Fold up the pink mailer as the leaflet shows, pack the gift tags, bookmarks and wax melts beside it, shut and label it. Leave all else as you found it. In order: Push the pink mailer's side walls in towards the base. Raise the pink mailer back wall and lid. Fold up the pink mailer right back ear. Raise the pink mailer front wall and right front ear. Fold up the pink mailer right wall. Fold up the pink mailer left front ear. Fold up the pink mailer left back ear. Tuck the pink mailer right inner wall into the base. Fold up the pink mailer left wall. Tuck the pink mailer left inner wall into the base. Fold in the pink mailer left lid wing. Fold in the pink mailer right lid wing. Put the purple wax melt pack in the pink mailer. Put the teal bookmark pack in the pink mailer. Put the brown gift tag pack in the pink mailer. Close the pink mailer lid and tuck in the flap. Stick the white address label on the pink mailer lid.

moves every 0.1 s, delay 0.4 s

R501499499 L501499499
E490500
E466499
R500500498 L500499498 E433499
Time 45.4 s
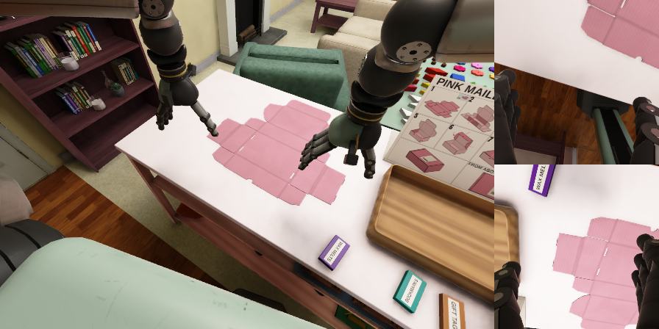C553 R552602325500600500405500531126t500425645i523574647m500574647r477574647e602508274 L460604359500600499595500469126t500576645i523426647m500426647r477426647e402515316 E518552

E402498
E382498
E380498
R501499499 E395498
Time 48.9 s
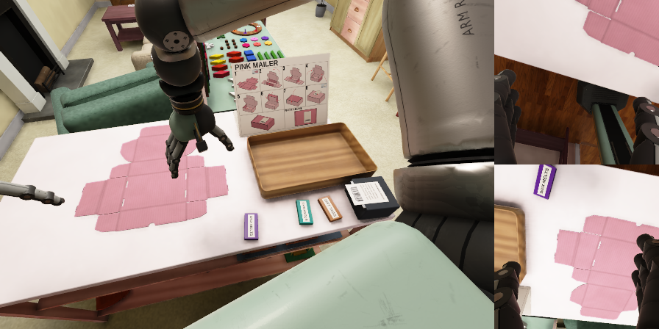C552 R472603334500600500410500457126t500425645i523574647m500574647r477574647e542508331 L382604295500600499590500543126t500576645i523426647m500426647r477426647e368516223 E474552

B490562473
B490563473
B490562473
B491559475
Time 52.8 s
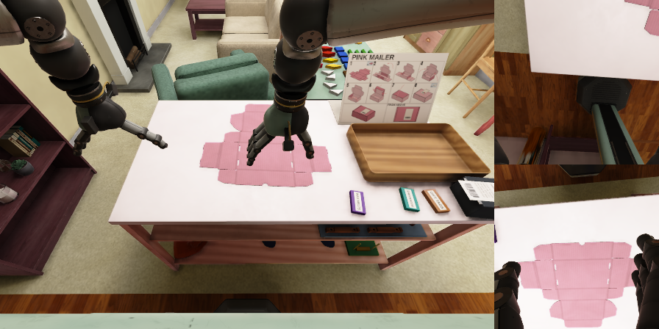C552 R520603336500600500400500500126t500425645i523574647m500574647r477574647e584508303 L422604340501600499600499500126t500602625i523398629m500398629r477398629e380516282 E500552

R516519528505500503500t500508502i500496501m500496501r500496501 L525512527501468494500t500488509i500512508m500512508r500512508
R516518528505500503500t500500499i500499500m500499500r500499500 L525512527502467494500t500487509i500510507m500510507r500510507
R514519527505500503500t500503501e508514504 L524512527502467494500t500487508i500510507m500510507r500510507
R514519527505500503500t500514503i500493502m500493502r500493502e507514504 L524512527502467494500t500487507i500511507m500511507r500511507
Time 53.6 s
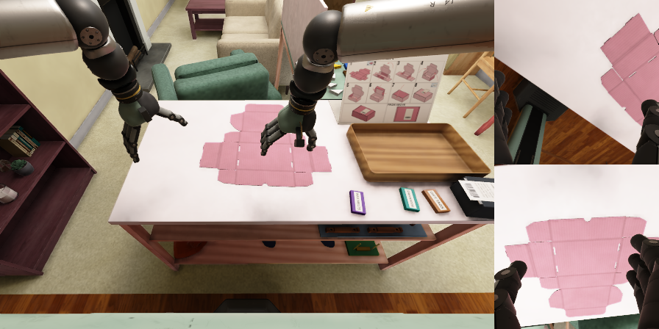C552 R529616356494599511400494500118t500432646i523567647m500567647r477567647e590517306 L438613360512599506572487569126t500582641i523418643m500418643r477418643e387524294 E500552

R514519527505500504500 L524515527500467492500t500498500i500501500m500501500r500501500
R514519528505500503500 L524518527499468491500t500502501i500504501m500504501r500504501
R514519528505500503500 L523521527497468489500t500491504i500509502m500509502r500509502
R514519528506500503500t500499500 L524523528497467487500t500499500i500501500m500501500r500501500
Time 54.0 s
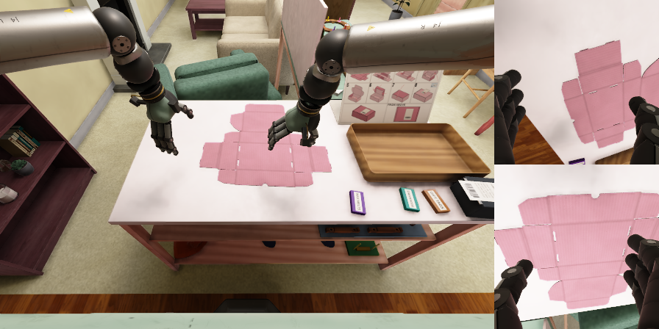C552 R535625369489598518401489499110t500437647i523565647m500565647r477565647e593524308 L449619372515598515529481594122t500571645i523431647m500431647r477431647e394530302 E500552

R514519528506500503500e504528505 L523524528497467488500t500491502i500502501m500502501r500502501
R513519527505499503500 L524524527496467487500t500483502i500506501m500506501r500506501
R515519527505500503500 L524524527496467487500t500503498i500497499m500497499r500497499
R514518528505500503500 L523524527497467487500t500506497
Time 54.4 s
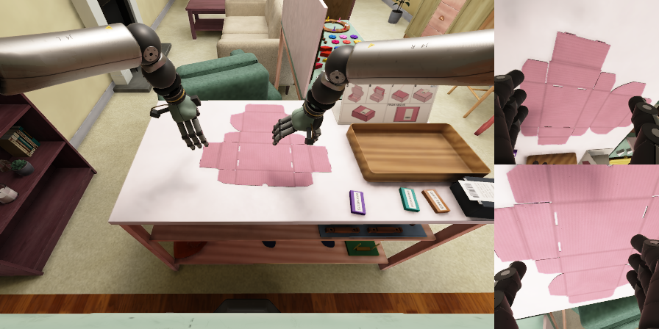C552 R541633382484596525401484498118t500432645i523567647m500567647r477567647e595531309 L460628385521596520478485596115t500569647i523436648m500436648r477436648e402539310 E500552

R513519528505500503500 L524524527497467487500
R513519528506500503500 L523524527497467487500
R513519527506500503500 L523524527496468488500
R513521525505500503500e488534506 L522526525496470488500
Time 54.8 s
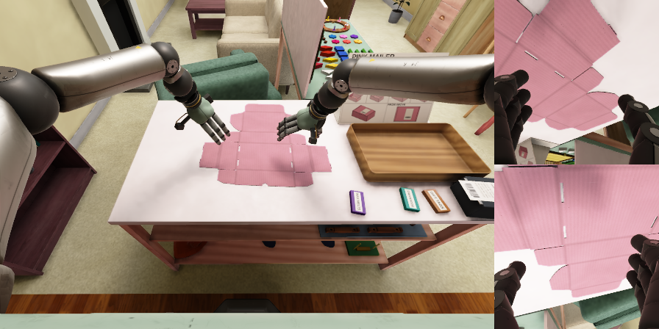C552 R547642394480593531402480496119t500431645i523567647m500567647r477567647e596542311 L470639398527593526433499574106t500561648i523437648m500437648r477437648e412552315 E500552

R509528519504500502500e484536505 L518531518498477491500
R505534510502500501500e481533505 L510535509499486495500e553523496
R501529503 L503530502500494498500
R500521499501500500500 L499519500
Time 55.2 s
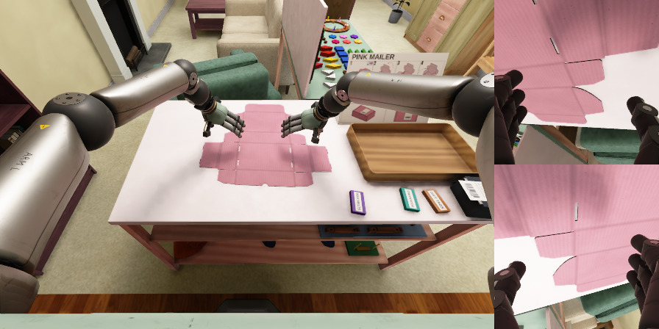C552 R553651407476589538403476494119t500431645i523567647m500567647r477567647e593552313 L481650411530589534407518533118t500569645i523433647m500433647r477433647e428565319 E500552

R499513498 L498513497502500500500e521514495
R499511497 L500507496e507509496
Le502505498
hold
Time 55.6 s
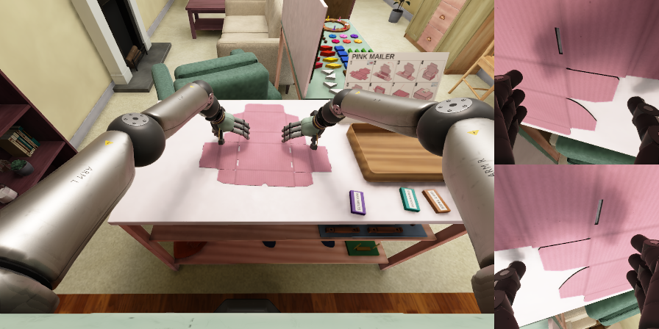C552 R554663412474588539404475493119t500431645i523567647m500567647r477567647e587564315 L484663415529588537404525515119t500569645i523433647m500433647r477433647e448574317 E500552

R500510497
L499504497
hold
hold
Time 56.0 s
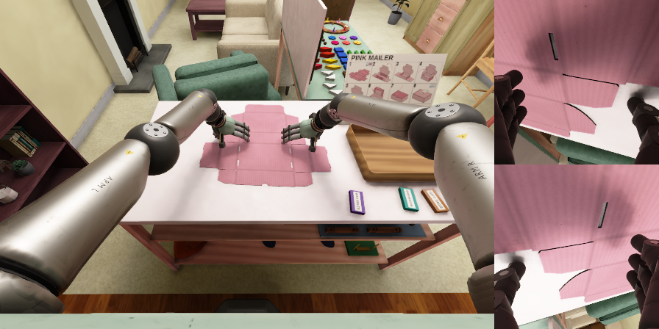C552 R555665414476588542403477493119t500431645i523567647m500567647r477567647e585567317 L485667417529588539404525516118t500569645i523433647m500433647r477433647e455578317 E500552

R497507493 L500506492e486501502
R494505489 L503505487498500499500e471497504
R490503483t500500501 L505504480e456501503
R488501477 L504502475e452505499
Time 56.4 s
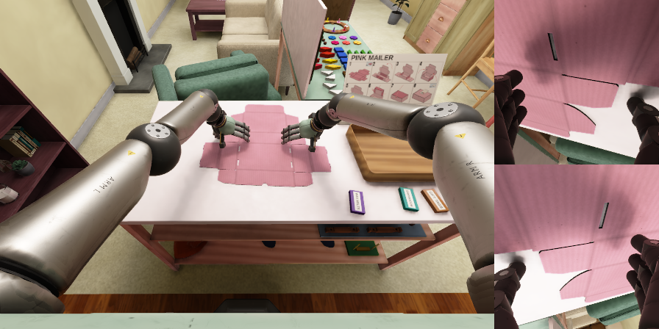C552 R555665414477588542403478493119t500431645i523567647m500567647r477567647e585567317 L485667417528588539404524516118t500569645i523433647m500433647r477433647e456579317 E500552

R487500472t500503502 L499501471t500497501e452507495
R489500471t500505502 L494501469499499497500e455506493
R489501468499500503500 L491501466t500496502
R489501465t500505501 L489501464
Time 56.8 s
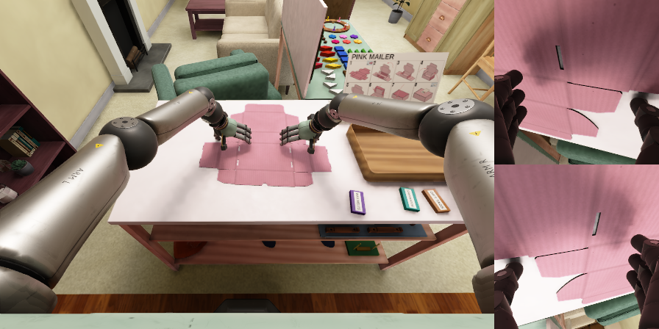C552 R552665409476588541403478492122t500427644i523567647m500567647r477567647e588565315 L486666412527588539404522516121t500572644i523433647m500433647r477433647e444576317 E500552

R488501461499499502500t500505501 L487501460499499498500
R487502459t500505501e517497491 L486502457
R486501457499499502500e516496491 L486502454499499498500t500498500
R485501455e513498492 L485502453t500499500
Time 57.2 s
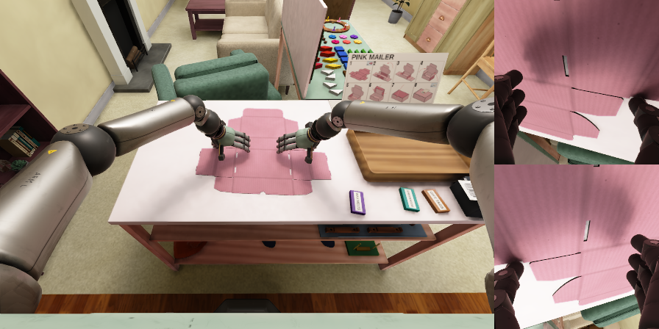C552 R548665397475588541403476492121t500429645i523567647m500567647r477567647e597562312 L484666399527588539404523515119t500570645i523433647m500433647r477433647e423578315 E500552

R485501454498499501500 L485503452498499499500
R486501455 L485503454499499499500
R487501457499499501500 L485503455499499499500t500501500
R488501460t500501500 L487502457e475500481
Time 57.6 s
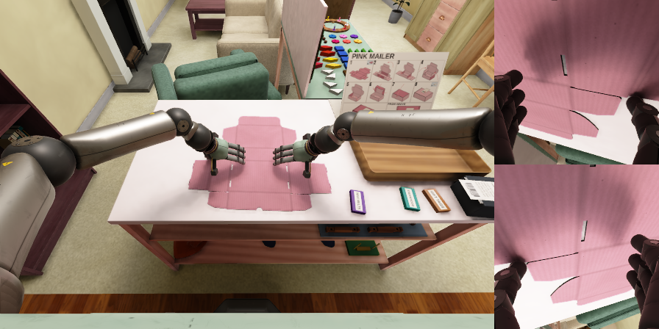C552 R543664383474587541403476491118t500432645i523567647m500567647r477567647e605558307 L480665384528588540404524514118t500568646i523433647m500433647r477433647e405580309 E500552

R489501464 L488503461499499499500e479499483
R490501469499499501500t500499500 L489503467499499499500t500501499e482500485
R492501474 L491502473t500501499
R494501477 L492502476
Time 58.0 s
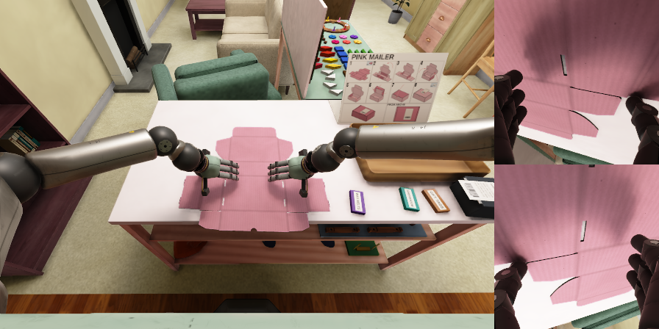C552 R537665363473588540404476489117t500433645i523567647m500567647r477567647e610559304 L474666364527588540404524513117t500568646i523433647m500433647r477433647e392581300 E500552

R495501482e502501499 L494502481499499498500t500502500
R496501486e501500500 L495502486t500502500
R498501491 L497502491
hold
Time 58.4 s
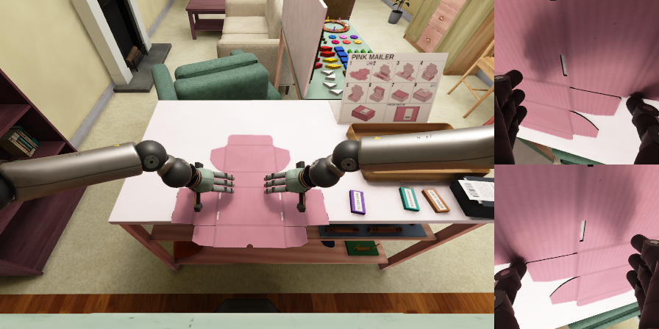C552 R533665353473588540404475489118t500432645i523567647m500567647r477567647e613559302 L470666352526588540404524512117t500568645i523433647m500433647r477433647e384581295 E500552

Lt500502500
hold
R500499497t500498500i500502500m500502500r500502500
R500490498t500494500i500505500m500505500r500505500 Lt500502499
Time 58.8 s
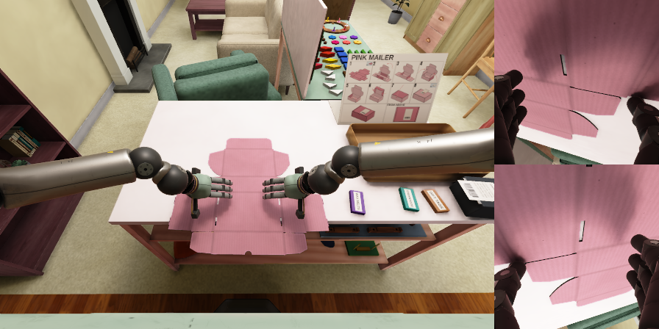C552 R532665347473588539404475489119t500431645i523567647m500567647r477567647e613560302 L469666347527588540404524511118t500569645i523433647m500433647r477433647e381581292 E500552

R500480499t500491499i500506500m500506500r500506500
R503475503498502504500t500494499
R507476505496505507500t500498500e513487490
R510483508495508510500
R512491511494509511500
R513494512493510512500
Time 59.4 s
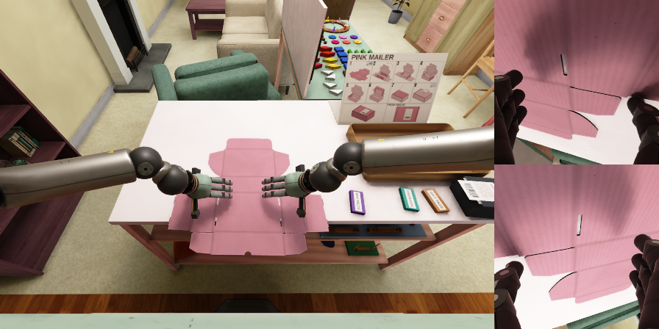C552 R532661347472588539404475489126t500426645i523572646m500572646r477572646e614557301 L469666347527588540404524511119t500569645i523433647m500433647r477433647e381581292 E500552

R513495511493510512500
R513495511493510512500
R512494511493510512500 Lt500501500
R512494511494510512500
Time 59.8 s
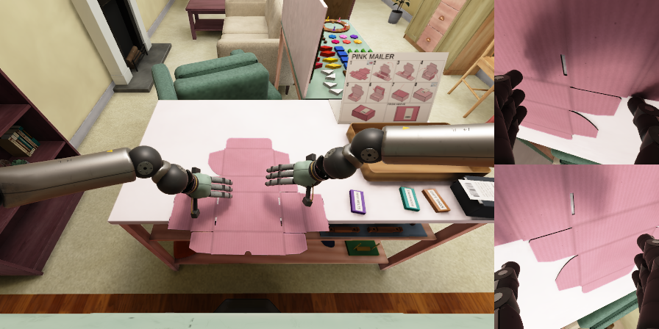C552 R536653351464586536408461501126t500424645i523574647m500574647r477574647e621554295 L469665347527588540404524512119t500569645i523433647m500433647r477433647e381580292 E500552

R513495511494510512500
R513495511493509512500
R512494511493509512500 L498501498
R512495511493510512500 L497492497
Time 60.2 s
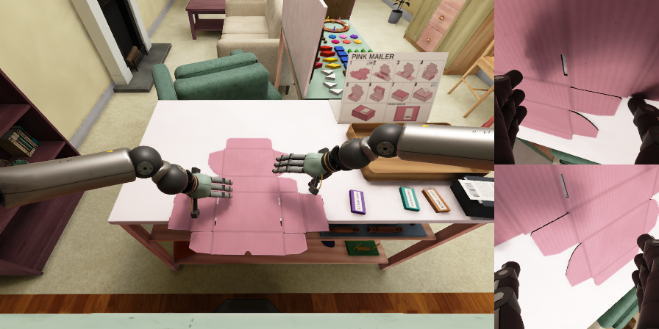C552 R541651355455583533416448517126t500424645i523574647m500574647r477574647e626556289 L469665347527588540404524511119t500570645i523433647m500433647r477433647e381580292 E500552

R513495511494510512500e503504496 L499481496499499499500
R512495510494510512500 L508476490499499501500
R513495510493510512500 L518481479499499503500t500499501
R513495510493510512500 L526491469499498504500
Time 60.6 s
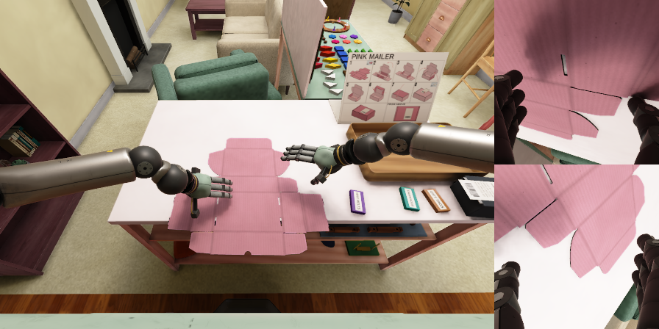C552 R547648361444576532433436536126t500424645i523574647m500574647r477574647e629558285 L469665347527588540404524511119t500570645i523433647m500433647r477433647e381580292 E500552

R513494511494510512500 L531499463498497505500t500499500
R512495510494510512500 L533504461498497506500e549505533
R512495511494510512500 L534504461498498506500e561492538
R511497511493510512500 L535504460498498506500e572480540
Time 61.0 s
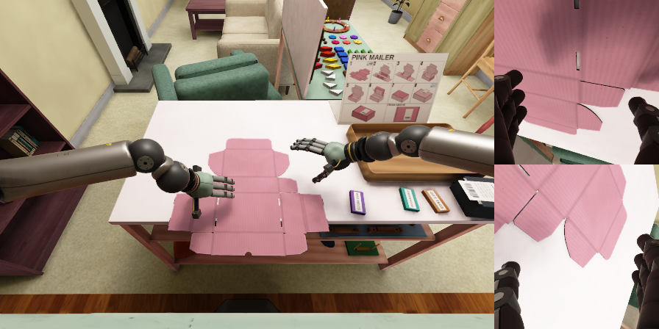C552 R552647366436570533450430551126t500424645i523574647m500574647r477574647e631561282 L471659343526589539403523510120t500570645i523433647m500433647r477433647e384578294 E500552

R510499512493509512500 L533504460497497506500e580472535
R506505515494509512500 L531505462497497506500e582470526
R502510517494510512500 L528507466498497505500e579474514
R499513517493510512500 L521512475499498503500e559484505
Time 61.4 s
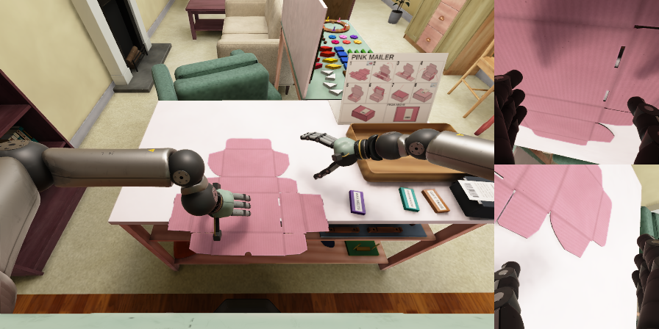C552 R558645371429560537474429565126t500424645i523574647m500574647r477574647e632564279 L486660325516592537401515506119t500569645i523433647m500433647r477433647e403579308 E500552

R499514519493510512500 L514517484e538493500
R499514519494510512500 L507519493499500500500e521496499
R499515519494511512500 L502518498e512497499
R500515518494511512500 L500513500e505500499
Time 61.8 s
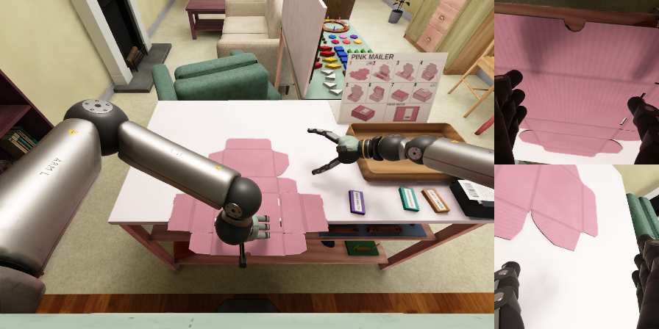C552 R560647378424550542497434575126t500424645i523574647m500574647r477574647e630570281 L499662310506594534400506502119t500569645i523433647m500433647r477433647e437567320 E500552

R499514518494510511500 L500509500
R494513517495508508500
R486512515497505506500 L499502499t500499501
R479507515 L499500499
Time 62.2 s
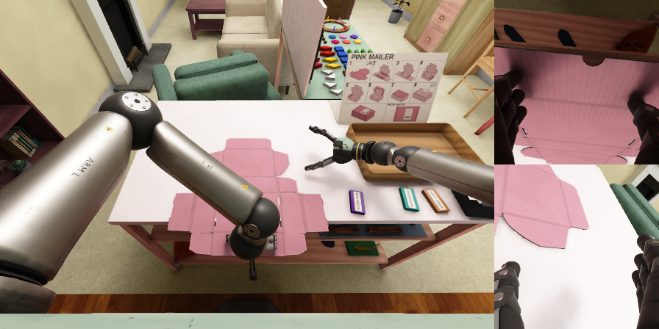C552 R561653387423541548520444580126t500424645i523574647m500574647r477574647e624580285 L503670306505594534400505501119t500569645i523433647m500433647r477433647e450564320 E500552

R475504515
R474499516
R475499515
R479499512 Lt500499500
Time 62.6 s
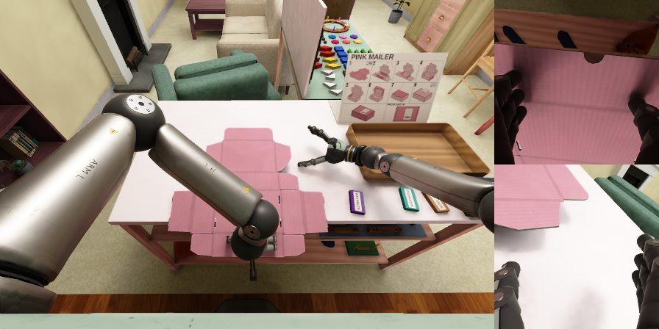C552 R558659395423534554536454581126t500424645i523574647m500574647r477574647e616590288 L503673306505594533400505501119t500570644i523433647m500433647r477433647e450565319 E500552

R484499508 L499499499
R492499503 L499494499
R497499500 L500487500t500499500
L500479502500500500500
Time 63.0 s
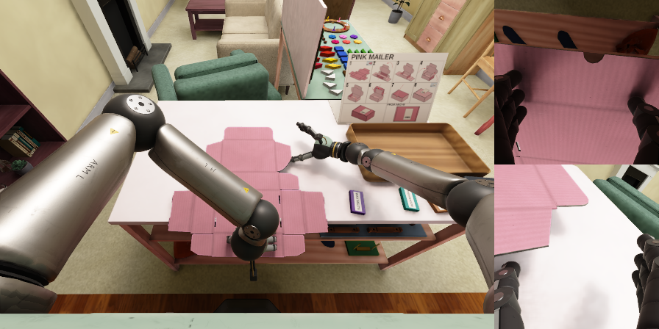C552 R548660402423534554537454581126t500424645i523574647m500574647r477574647e607593294 L503673306505594533400505501119t500570645i523433647m500433647r477433647e451565319 E500552

L499475507
L499477520498500500500t500501500
L499482533495500501500
L499488543494500501500e475485502
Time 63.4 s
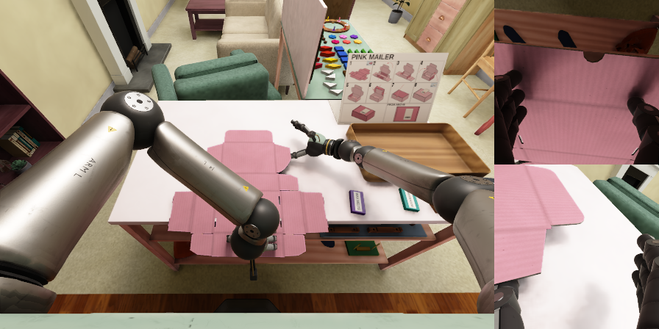C552 R544661405423534554537454581126t500424645i523574647m500574647r477574647e604594296 L504670306505594533400505501118t500569645i523433647m500433647r477433647e450563319 E500552

L500495543494500501500
L500504534495500501500e487507500
L499512520496500500500
Rt500501500 L499516509
